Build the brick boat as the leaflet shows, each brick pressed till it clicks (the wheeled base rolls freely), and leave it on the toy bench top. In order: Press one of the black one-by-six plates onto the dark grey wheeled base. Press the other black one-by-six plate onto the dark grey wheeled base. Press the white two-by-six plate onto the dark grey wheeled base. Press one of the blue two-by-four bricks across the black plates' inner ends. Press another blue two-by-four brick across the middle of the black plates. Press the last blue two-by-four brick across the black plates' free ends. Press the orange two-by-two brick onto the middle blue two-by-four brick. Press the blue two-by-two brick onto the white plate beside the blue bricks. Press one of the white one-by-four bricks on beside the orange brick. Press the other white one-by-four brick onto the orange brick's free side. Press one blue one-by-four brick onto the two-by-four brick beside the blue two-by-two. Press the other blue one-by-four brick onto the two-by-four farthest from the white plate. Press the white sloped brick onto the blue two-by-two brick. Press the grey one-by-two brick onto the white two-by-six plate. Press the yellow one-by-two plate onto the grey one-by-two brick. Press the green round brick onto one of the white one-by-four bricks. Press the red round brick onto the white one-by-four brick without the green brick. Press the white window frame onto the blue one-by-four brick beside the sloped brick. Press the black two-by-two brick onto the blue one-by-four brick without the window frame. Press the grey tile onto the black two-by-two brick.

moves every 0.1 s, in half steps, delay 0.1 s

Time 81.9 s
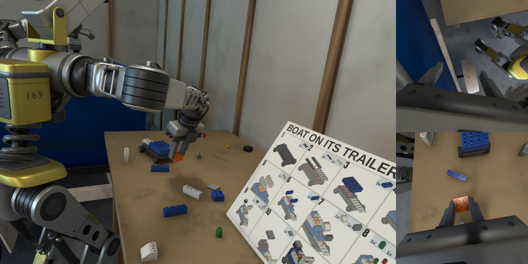C516 R488582468478594524575501566030e480518387 L365528555500600500498500400086e297498555

R461496614496516496500
R458498611498512498500
R458500601502506502500
R462502578504502504500
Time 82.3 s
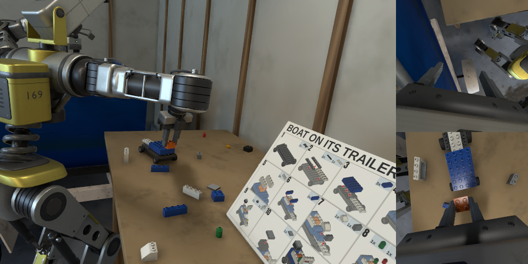C516 R479582493483596522581500559030e501521410 L365528555500600500498500400086e297498555

R469502554506500504500
R478502533
R487502521
R495502510
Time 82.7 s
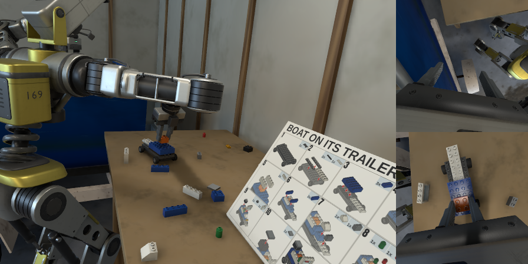C516 R472582507481595526581500559030e507524425 L365528555500600500498500400086e297498555

hold
R500500500
hold
hold
R500506500502498500500
